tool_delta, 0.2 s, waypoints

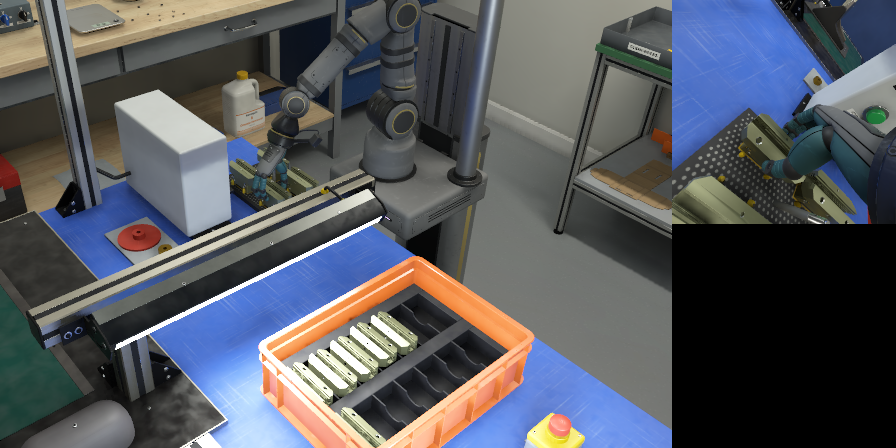R -117 991 1469, 12 99 10, -73 16 -66, 41, tips 14 13 104, 16 66 105, 3 66 105. Base. Camera 1051, 2 59 80, 100 -3 0

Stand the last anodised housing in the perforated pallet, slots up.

R500500500500500500512t500491500i500509500m500507500 B500500500
